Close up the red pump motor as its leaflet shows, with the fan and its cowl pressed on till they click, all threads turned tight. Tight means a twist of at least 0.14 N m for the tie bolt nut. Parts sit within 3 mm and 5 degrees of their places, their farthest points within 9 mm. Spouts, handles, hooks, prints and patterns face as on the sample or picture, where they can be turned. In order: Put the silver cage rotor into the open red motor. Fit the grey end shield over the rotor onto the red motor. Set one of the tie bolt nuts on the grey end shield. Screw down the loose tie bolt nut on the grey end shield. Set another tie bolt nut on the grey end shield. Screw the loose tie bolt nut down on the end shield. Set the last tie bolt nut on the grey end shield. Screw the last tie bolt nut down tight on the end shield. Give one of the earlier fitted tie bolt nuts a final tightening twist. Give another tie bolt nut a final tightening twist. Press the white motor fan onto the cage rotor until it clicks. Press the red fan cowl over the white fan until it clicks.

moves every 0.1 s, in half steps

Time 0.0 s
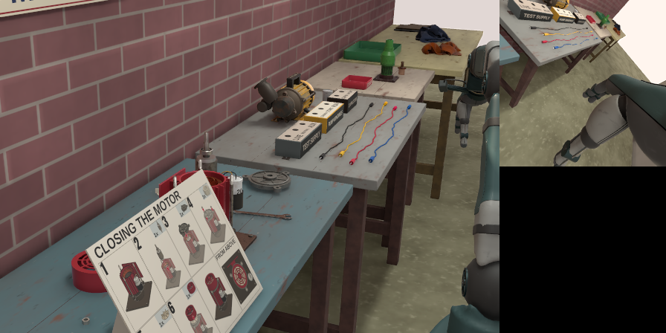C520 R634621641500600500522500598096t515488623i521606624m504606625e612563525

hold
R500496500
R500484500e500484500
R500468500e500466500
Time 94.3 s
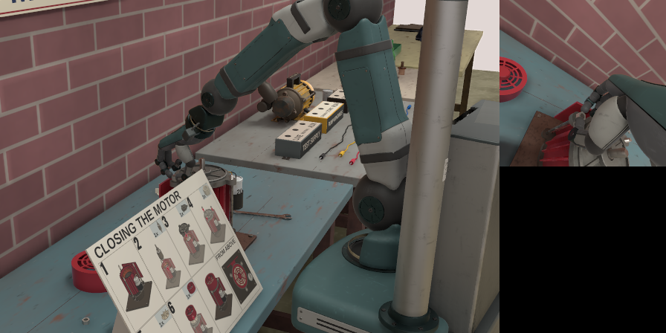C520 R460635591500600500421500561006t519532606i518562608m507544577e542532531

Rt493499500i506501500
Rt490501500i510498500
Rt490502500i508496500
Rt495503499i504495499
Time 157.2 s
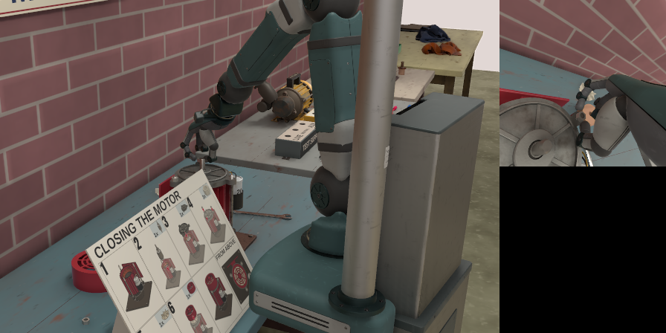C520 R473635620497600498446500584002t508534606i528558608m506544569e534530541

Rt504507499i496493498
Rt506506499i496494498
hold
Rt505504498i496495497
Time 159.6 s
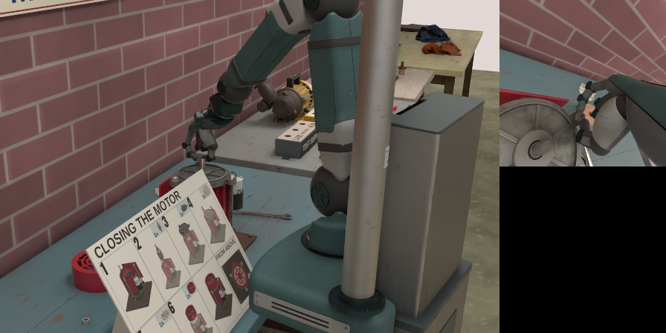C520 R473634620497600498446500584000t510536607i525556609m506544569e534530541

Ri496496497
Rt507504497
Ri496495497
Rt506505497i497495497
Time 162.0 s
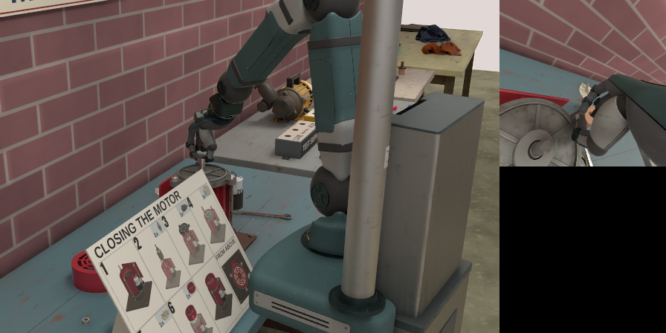C520 R473635620497600498446500584001t516534606i520558609m506544569e534530541

Ri499495497
Rt502499500i499500500
Rt502498500i500503500
Rt501497500i499505500
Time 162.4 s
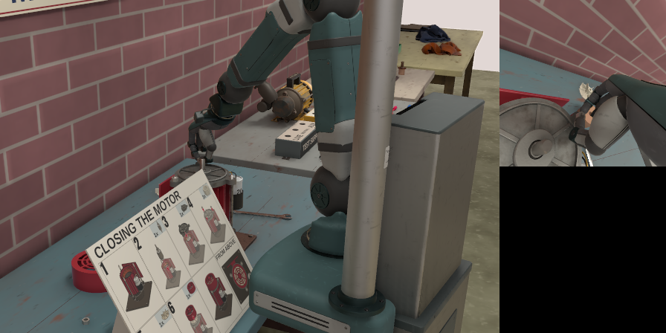C520 R473635620497600498446500584004t519533606i518560609m506544569e534530541

Rt499498499i501504499
R502500501t495500500i505501500
Rt491501500i509498500
Rt490502501i509496500
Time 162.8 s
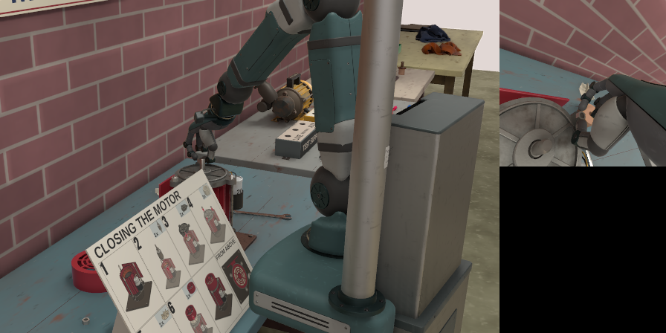C520 R473635620497600498446500584005t512532606i525561609m506544569e534530541

Rt493503500i505495499
Rt499505500i500494499
Rt504507498i496493498
Rt505507498i495493498
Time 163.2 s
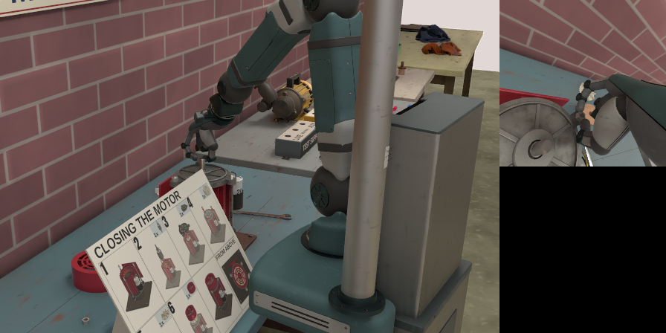C520 R473635620497600498446500584000t509537606i527556608m506544569e534530541

Rt505504499
Ri497495497
Rt505504498i496495497
Rt506504498
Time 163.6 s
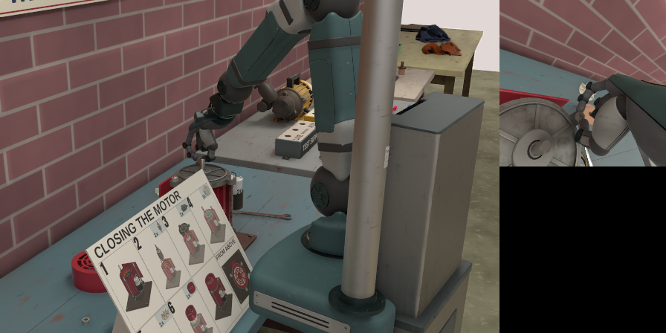C520 R473634620497600498446500584000t512536607i524557609m506544569e534530541

Rt506504497i496495497
Rt506504497i496495497
Rt506505497
hold
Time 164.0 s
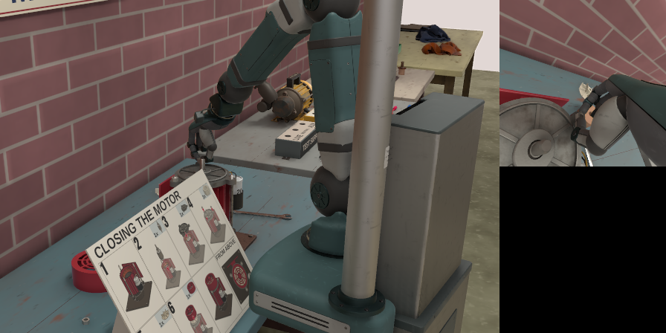C520 R473635620497600498446500584001t517534607i519558609m506544569e534530541

hold
Rt502499499i500502499
Rt502498499i499505499
Rt501497499
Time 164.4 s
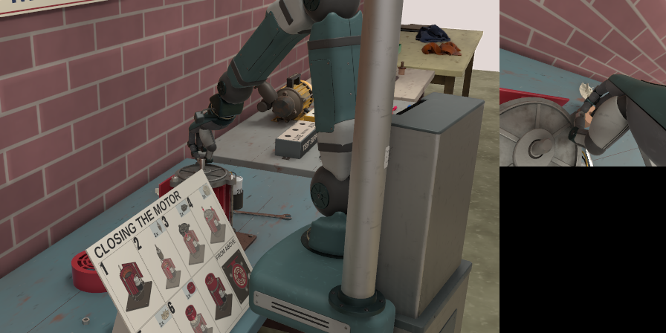C520 R473635620497600498446500584004t519533606i518560608m506544569e534530541

Rt496498500i503502500
Rt492500500i508499500
Rt489502501i510497500
Rt492503501i507496500
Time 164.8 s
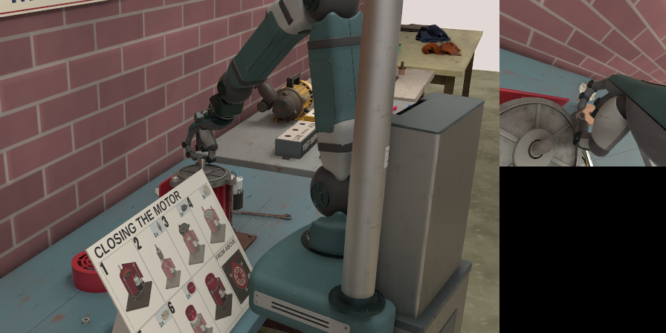C520 R473635620497600498446500584004t510533606i527560608m506544569e534530541

Rt497504500i502495499
Rt502506499i497493499
Rt505507498i495492498
Rt505505499
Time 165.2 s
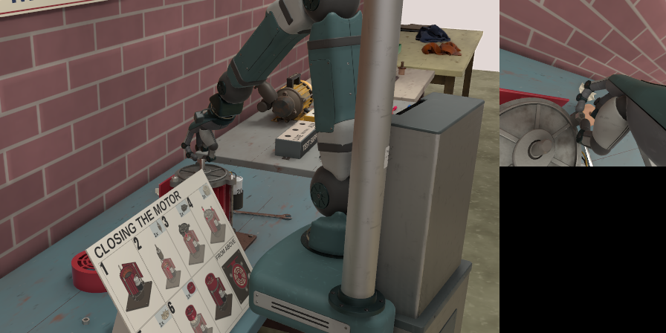C520 R473634620497600498446500584000t509537607i526556609m506544569e534530541

Ri497495497
Rt505504498i496495497
Rt506504498
Rt506504497i495495496
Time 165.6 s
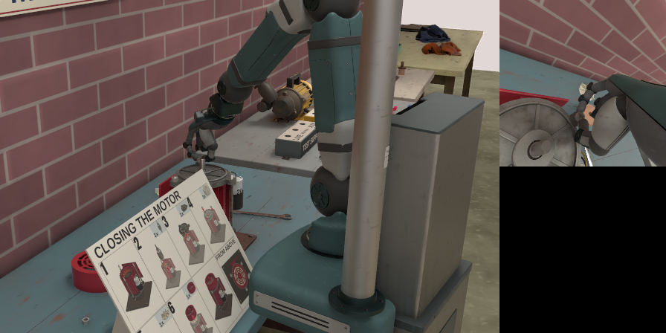C520 R473634620497600498446500584000t512535607i524557609m506544569e534530541

Rt506504497i496495496
Rt506505497
Rt505505497i498495497
hold
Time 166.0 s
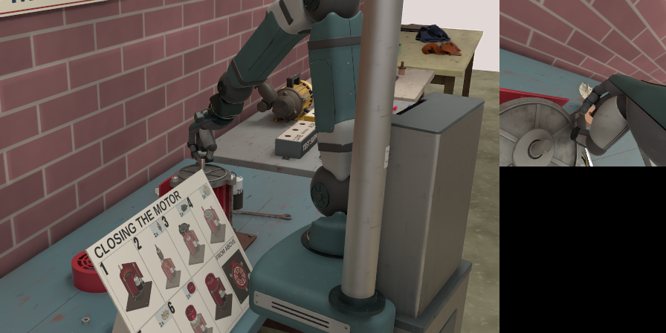C520 R473635620497600498446500584001t517534606i519558609m506544569e534530541

Rt502499500i499500500
Rt502498500i500503500
Rt502497500i500504500
Rt499498499i502503499
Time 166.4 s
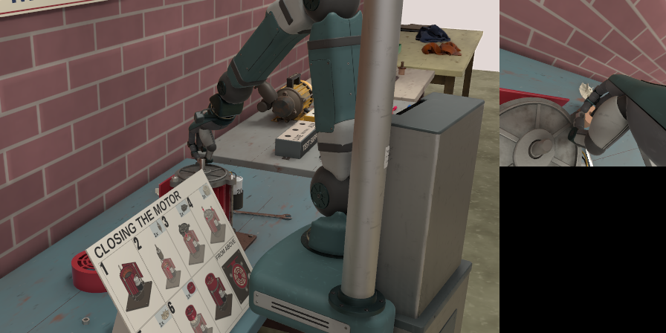C520 R473635620497600498446500584005t519532606i518561609m506544569e534530541

Rt494499500i506501500
Rt490501500i509498500
Rt489502501i508497500
Rt494503500i504495499
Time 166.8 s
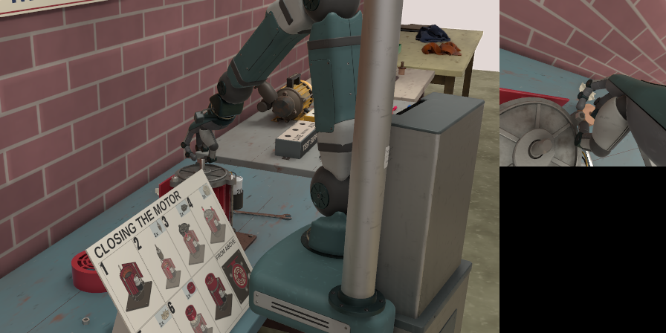C520 R473635620497600498446500584004t508533606i528559608m506544569e534530541

Rt500505499i499494498
Rt505507498i496493498
Rt506506499i496494498
Ri496495498
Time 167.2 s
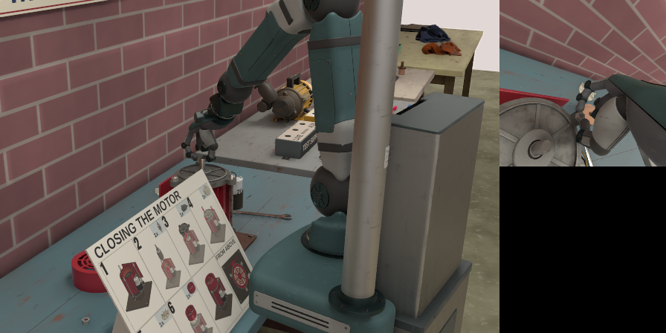C520 R473634620497600498446500584000t510536606i526556608m506544569e534530541

hold
Rt505504498i496495497
Rt506504497i496495497
Rt506504497i496495497
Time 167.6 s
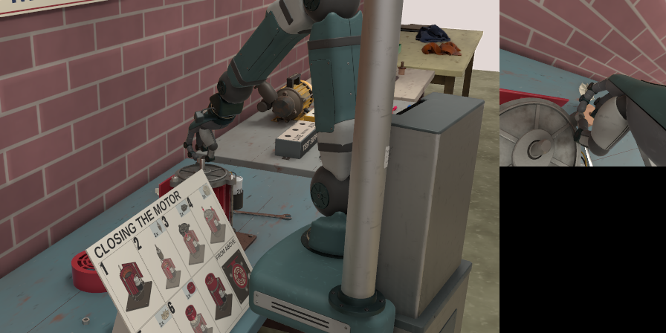C520 R473634620497600498446500584000t513535607i524557609m506544569e534530541

Rt506504497i496495497
Rt505505497
Rt505505497
Rt502500500i499500499
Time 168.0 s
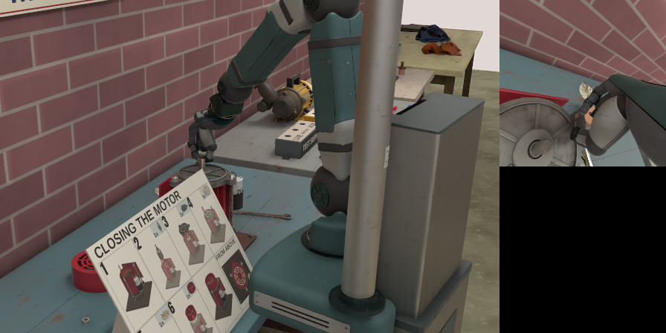C520 R473635620497600498446500584002t518534606i519558609m506544569e534530541

Rt502499500i499502500
Rt501497500i499505500
Rt500498500i501504500
Rt495499500i504502500
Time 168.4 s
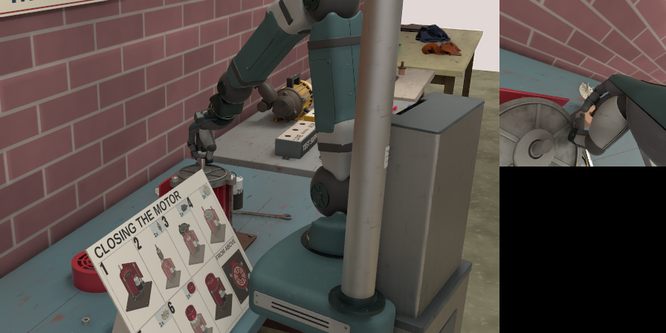C520 R473635620497600498446500584006t518532606i519562609m506544569e534530541

Rt491501500i508499500
Rt489502500i509496500
Rt493502500i506495499
Rt499504500i501494499
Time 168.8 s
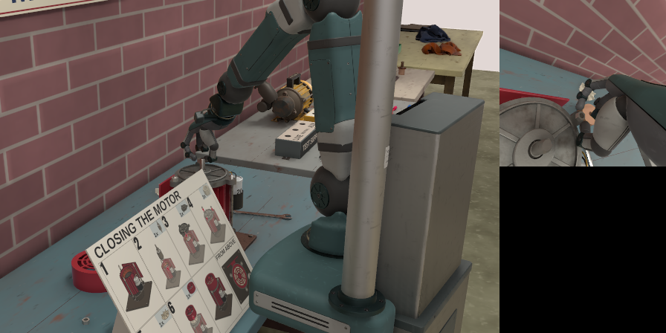C520 R473635620497600498446500584002t508534606i528558608m506544569e534530541

Rt504506499i497493498
Rt505507498i495493498
Rt504504499
Rt505504498
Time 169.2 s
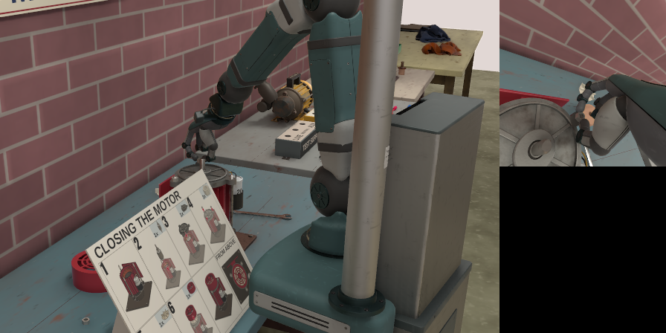C520 R473634620497600498446500584000t510536607i525556609m506544569e534530541

Rt505504498i497495497
Rt505504498i496495497
Rt506504497
Rt506505497i496495497
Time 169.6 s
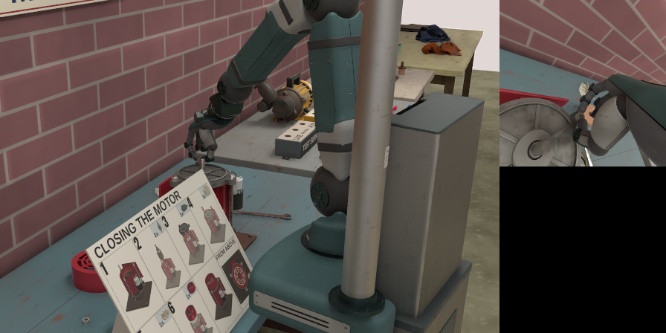C520 R473634620497600498446500584001t514535607i522557609m506544569e534530541

Rt506505497
Ri498495497
hold
Rt502499500i499501499
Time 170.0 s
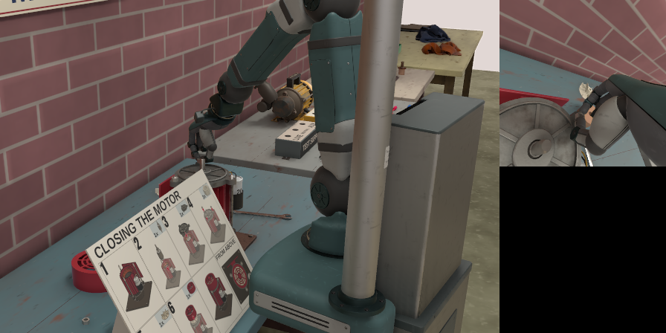C520 R473635620497600498446500584001t517534606i519558609m506544569e534530541

Rt502498499i499504499
Rt501497499i499505499
Rt497498500i502503500
Rt493500500i507500500
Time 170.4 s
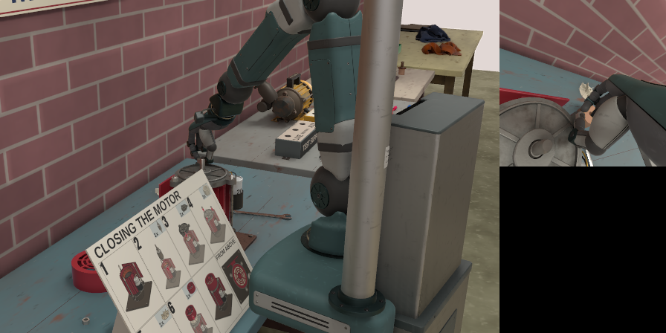C520 R473635620497600498446500584007t517532606i519562608m506544569e534530541

Rt490501500i510497500
Rt491502500i508496500
Rt496503500i503495499
Rt501506500i498494499
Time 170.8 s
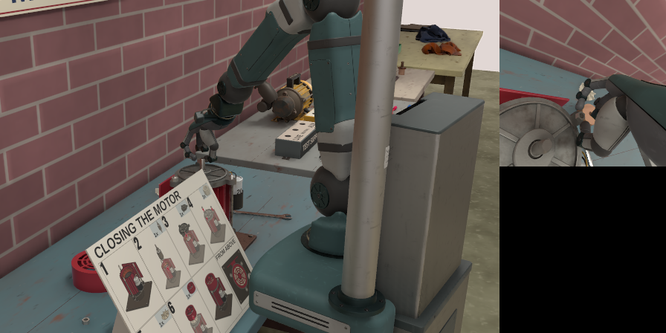C520 R473635620497600498446500584001t508534606i528557608m506544569e534530541

Rt505508499i496492498
Rt506506499i496494498
Rt505504499i496495498
hold
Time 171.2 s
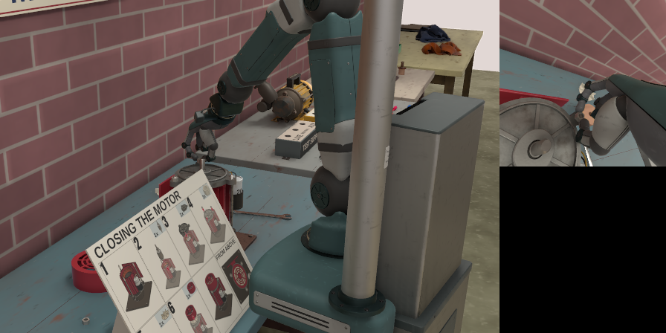C520 R473634620497600498446500584000t511536607i526556609m506544569e534530541

Rt505504498i496495497
Rt506504497i496495496
Rt507504497i496495497
Ri496495497
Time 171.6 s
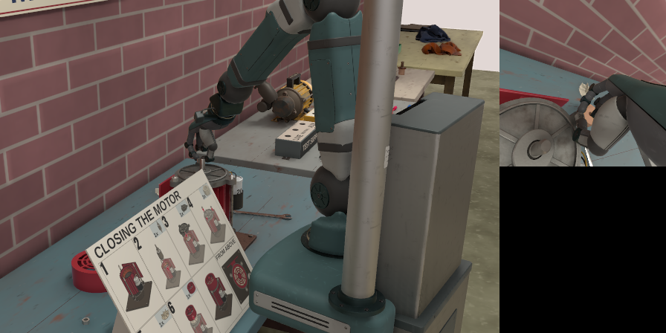C520 R473634620497600498446500584001t515535607i522557609m506544569e534530541

Rt505505497
Rt504505497
Rt502499500i499500499
Rt502498499i499503499
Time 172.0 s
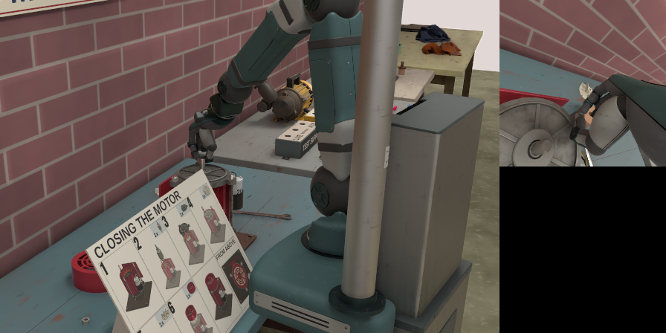C520 R473635620497600498446500584002t518534606i519558609m506544569e534530541

Rt502497499i499505499
Rt499498500i501504500
Rt495499500i505501500
Rt491501501i509498500
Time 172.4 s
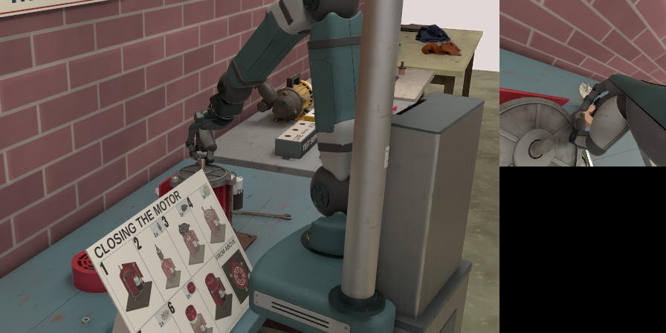C520 R473635620497600498446500584006t516532606i522562608m506544569e534530541

Rt490502501i509496500
Rt494503500i505496499
Rt499505499i500494499
Rt503507498i496493498
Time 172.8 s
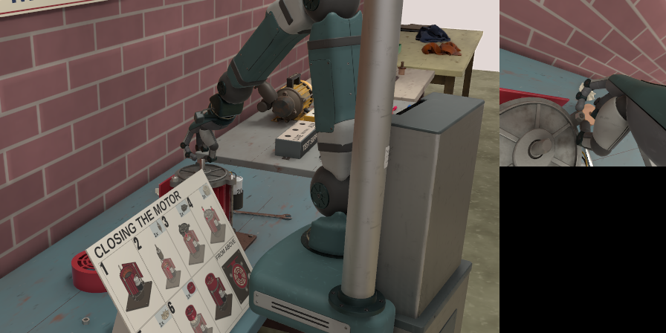C520 R473635620497600498446500584000t509536606i528556608m506544569e534530541

Rt504507498i495493498
Rt505504499
hold
Rt506504498i497495497
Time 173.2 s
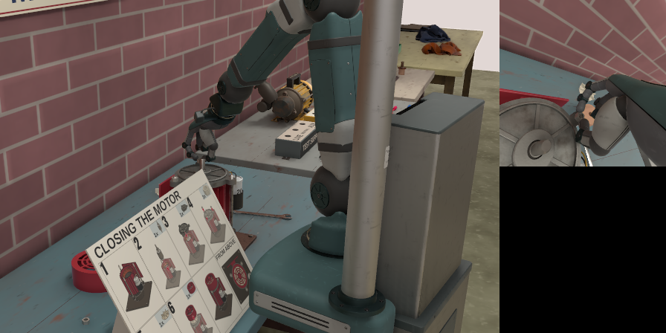C520 R473634620497600498446500584000t511536607i525556609m506544569e534530541

Rt506504498i496495497
hold
Rt506504497i496495497
Rt506505497i497495497
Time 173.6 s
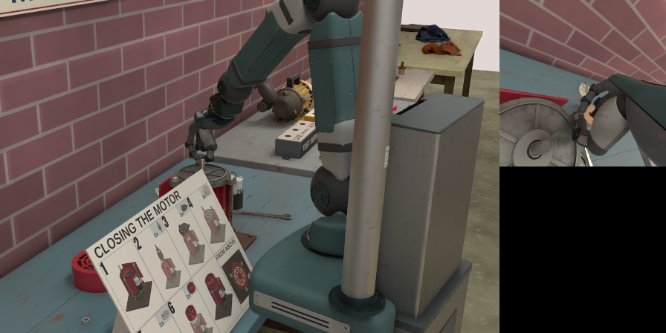C520 R473634620497600498446500584001t515535607i522557609m506544569e534530541

hold
Ri499495497
Rt502499499i499502499
Rt502497499i499505499
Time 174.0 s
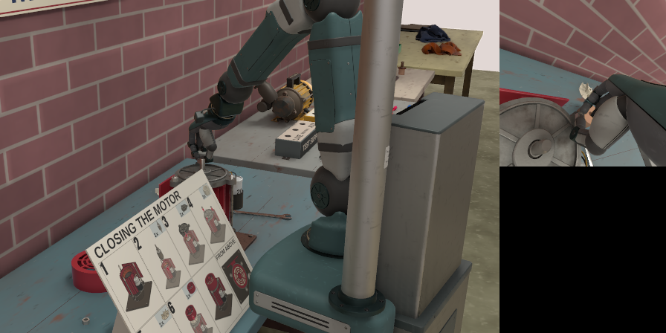C520 R473635620497600498446500584002t518534606i519559608m506544569e534530541

Rt501497500
Rt497498500i503502500
Rt492500500i507499500
Rt489502500i509497500
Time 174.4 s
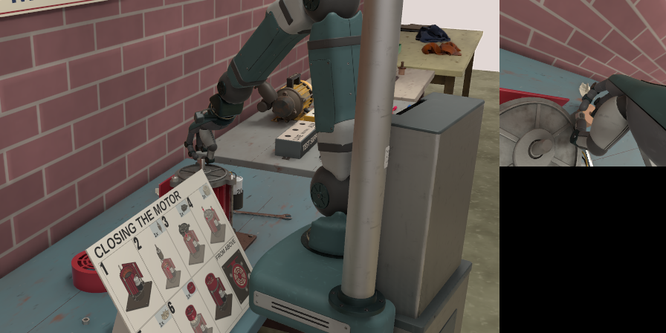C520 R473635620497600498446500584006t514532606i523561608m506544569e534530541

Ri507496500
Rt497504500i502495499
Rt502506500i497493499
Rt505508499i496492498
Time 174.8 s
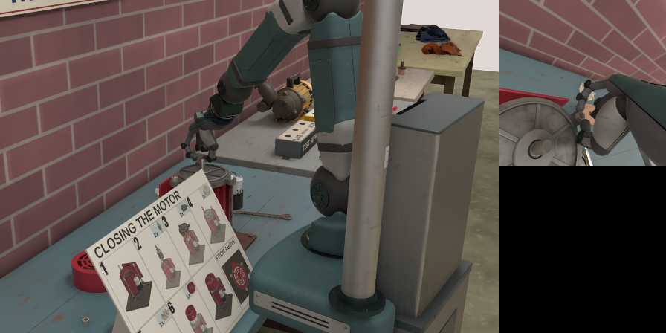C520 R473635620497600498446500584000t509537606i527556608m506544569e534530541

Rt505505499i496494498
hold
Rt505503498i496495497
Rt506504498i496495497
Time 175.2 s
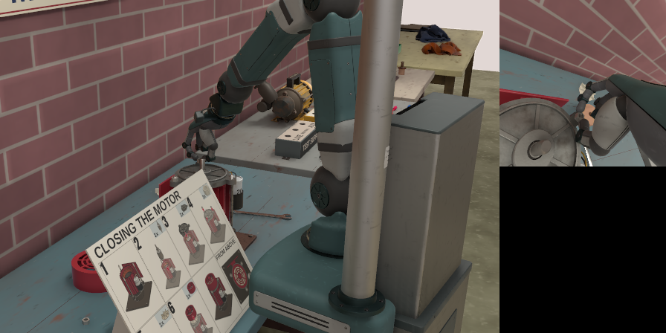C520 R473634620497600498446500584000t511536607i525556609m506544569e534530541

Rt506504497
Rt506504497i496495497
Rt506505497
Rt505505497i497495497
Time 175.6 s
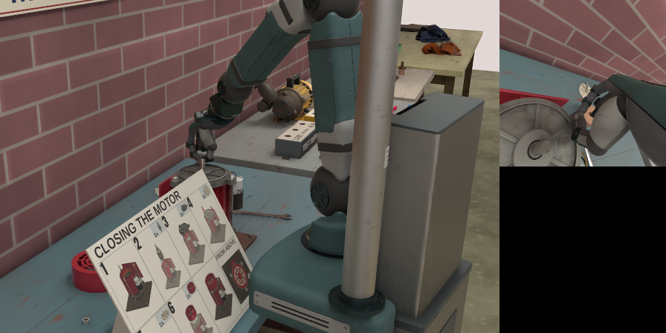C520 R473634620497600498446500584001t516535606i520557609m506544569e534530541

Rt505505498
Rt502499500i499501499
Rt502498499i499504499
Rt501497499i499505499
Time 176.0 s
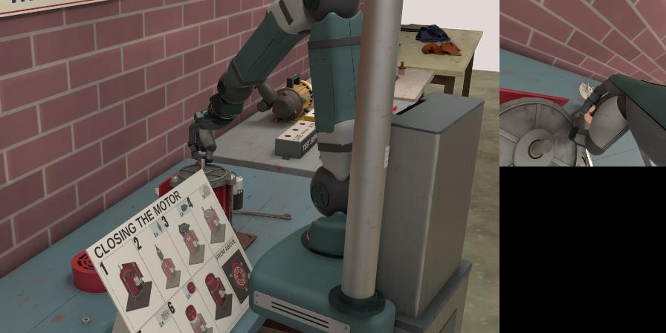C520 R473635620497600498446500584004t519533606i518560608m506544569e534530541

Rt498498500i502503500
Rt493499500i506500500
Rt490501500i509498500
Rt490502500i508496500
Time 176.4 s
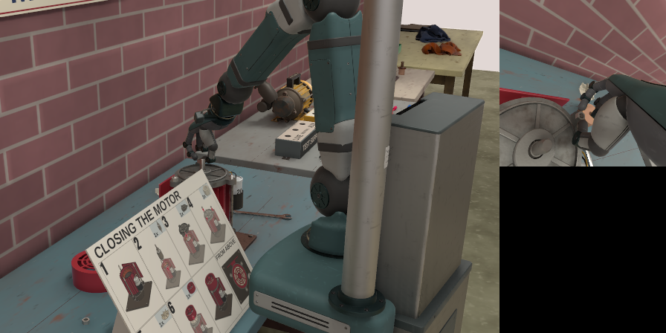C520 R473635620497600498446500584006t513532606i524561608m506544569e534530541

Rt495503500i504495499
Rt500505500i499494499
Rt504507499i496493498
Rt506506499i496494498
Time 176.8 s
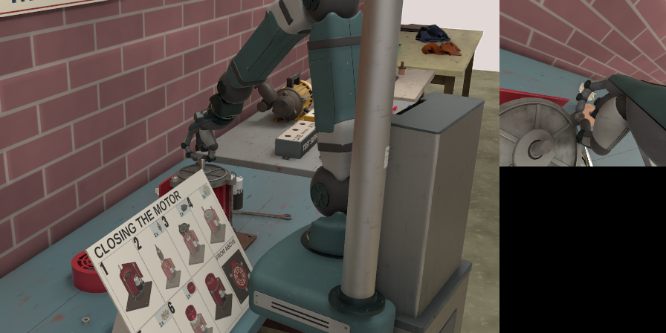C520 R473635620497600498446500584000t509537606i526556608m506544569e534530541

hold
hold
Rt505504498i496495497
Rt506503498i495496497
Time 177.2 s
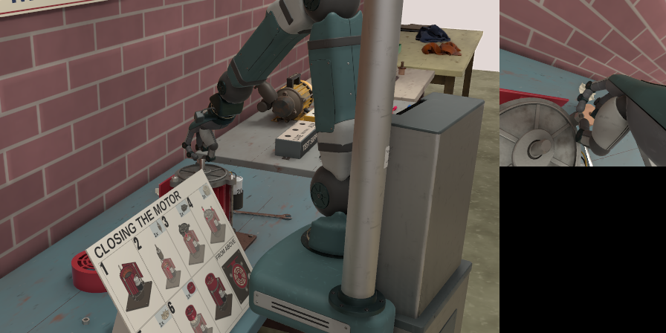C520 R473634620497600498446500584000t511536607i525557609m506544569e534530541

Rt507504497
Rt506504497i496495497
Rt505505497
Rt505505497
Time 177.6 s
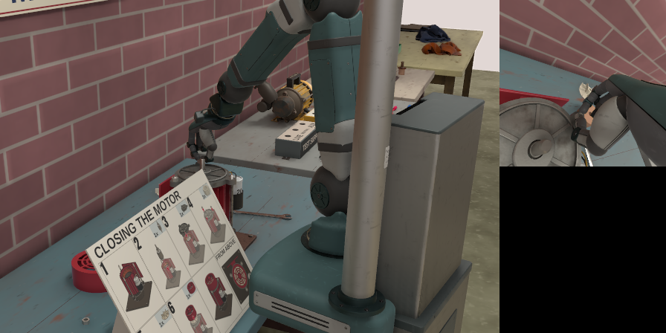C520 R473634620497600498446500584001t516535606i519558609m506544569e534530541

Rt503499500i499500500
Ri499502500
Rt502497500i499505500
Rt499497500i500504499
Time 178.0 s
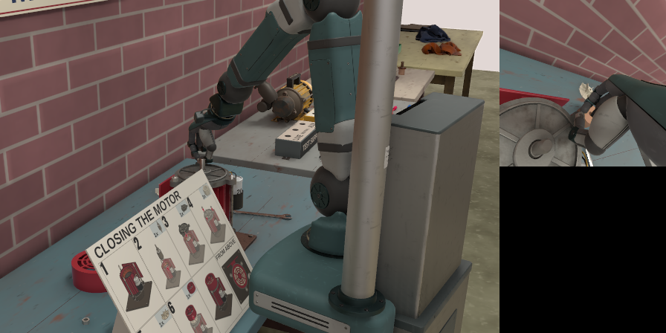C520 R473635620497600498446500584004t519533606i518560609m506544569e534530541

Rt495498500i504502500
Rt491501500i508499500
Rt490502500i510496500
Rt493503500i506496499
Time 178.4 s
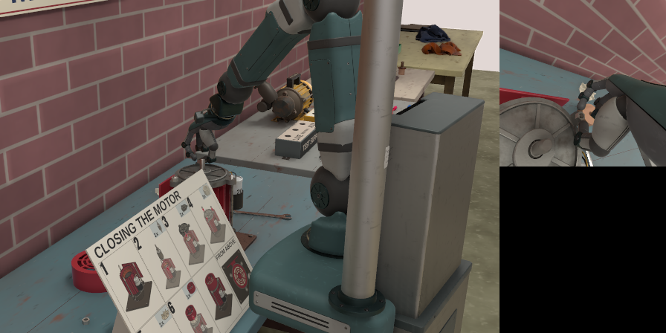C520 R473635620497600498446500584005t511532606i526561608m506544569e534530541

Rt498504500i501494499
Rt503507499i497493498
Rt505508498i495492498
Rt505504499i496495498
